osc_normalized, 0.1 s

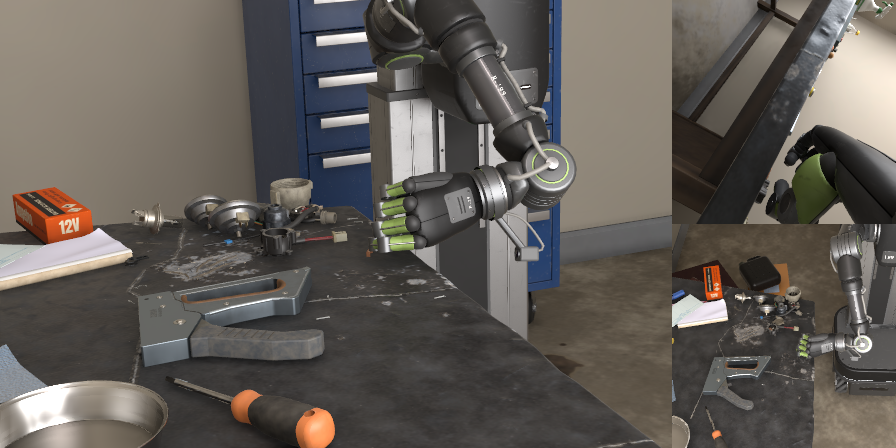R 469 -346 22, -64 -72 -28, 72 -68 9, 13, tips 18 30 97, 21 68 97, 6 50 70, -12 46 63, -26 44 58. Camera 1653 -757 429, -91 28 -30, 31 95 -5

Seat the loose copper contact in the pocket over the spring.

[0.004, -0.001, 0.020, 0.082, -0.056, 0.016, 0.72, 0.000, 0.000, 0.000, 0.000, 0.000, 0.000, 0.004, 0.000, -0.007, 0.000, -0.006, -0.007, 0.000, 0.000, -0.007]
